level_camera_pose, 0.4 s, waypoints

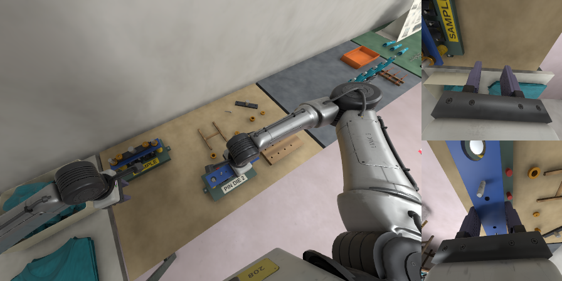R 90 542 163, -1 100 0, -51 0 86, 48. L -299 505 65, 0 100 0, 41 0 -91, 38. Base. Head -24 62. Camera 700, 0 89 46, 100 0 0
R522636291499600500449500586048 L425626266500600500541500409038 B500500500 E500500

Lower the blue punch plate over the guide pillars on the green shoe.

R522637291499600500449500586038
